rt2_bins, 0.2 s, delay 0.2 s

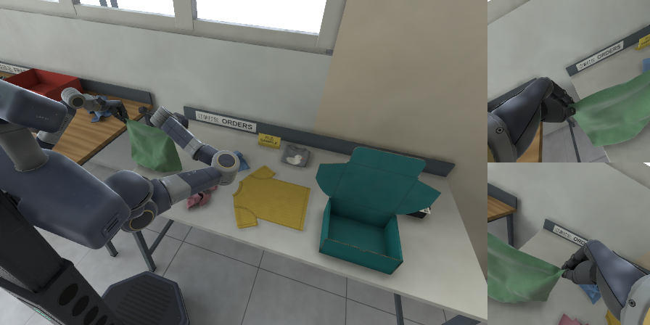R 573 -27 264, 20 26 -94, 98 0 21, 0, tips 15 40 126, 22 51 126, 3 50 126, -13 47 121, -28 49 110. L 568 242 262, 19 -26 -95, -98 0 -20, 0, tips 15 -41 125, 22 -52 126, 4 -48 125, -13 -47 122, -28 -49 110. Base. Camera -229 -618 923, 72 23 -66, 33 -94 4

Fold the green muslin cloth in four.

0 140 128 120 128 128 128 255 128 128 128 128 128 128 128 128 128 128 128 128 128 128 128 140 128 120 128 128 128 255 128 128 128 128 128 128 128 128 128 128 128 128 128 128 128 128 128 128
